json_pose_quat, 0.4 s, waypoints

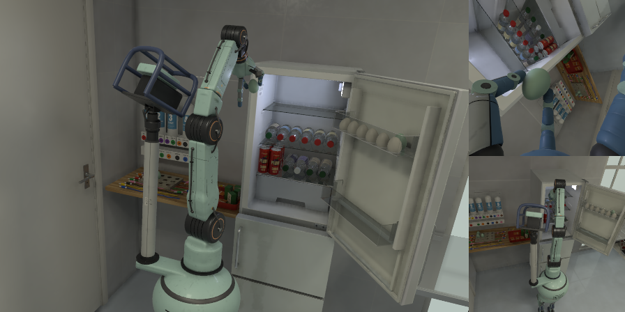R 292 -46 759, 65 -10 -75, -30 88 -38, 96, tips 0 -46 146, 97 56 127, -7 7 147. Base. Camera -1106 -408 925, 91 26 -31, 30 -95 7
{"arm": {"position": [0.292, -0.046, 0.759], "rotation": [0.327, -0.212, 0.911, -0.132], "gripper": 0.096, "thumb": [0.000, -0.046, 0.146], "index": [0.097, 0.056, 0.127], "middle": [-0.007, 0.007, 0.147]}, "base": [0.000, 0.000, 0.000]}

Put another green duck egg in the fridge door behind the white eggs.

{"arm": {"position": [0.292, -0.047, 0.759], "gripper": 0.081, "thumb": [0.000, -0.035, 0.145], "index": [0.098, 0.056, 0.126], "middle": [-0.004, -0.004, 0.144]}, "base": [0.017, -0.048, -0.159]}
